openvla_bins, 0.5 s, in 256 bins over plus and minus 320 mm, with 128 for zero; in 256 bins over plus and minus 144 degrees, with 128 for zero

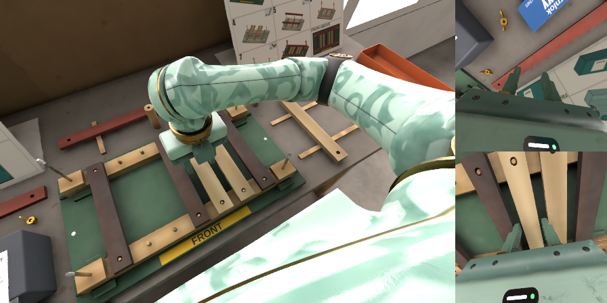R -60 25 469, -1 51 86, 87 -42 26, 42. L -558 116 355, 1 53 85, -94 -28 18, 42. Base. Head -30 59. Camera 1286, 0 -52 -86

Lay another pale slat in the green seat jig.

156 103 111 128 128 128 98 110 143 136 128 145 155 98 128 128 128 128 128
